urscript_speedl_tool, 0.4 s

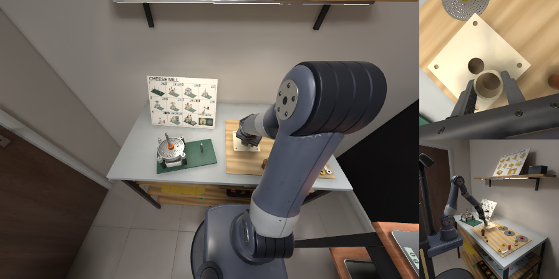R 203 593 447, 21 92 32, 84 0 -55, 41. Base. Camera 680, 0 78 62, 100 0 0

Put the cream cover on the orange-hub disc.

speedl(in_tool([-0.055, -0.144, -0.141, 0.05, -0.01, -0.10]), a=5)
rq_move(181)
set_base([0.000, 0.000, 0.000])
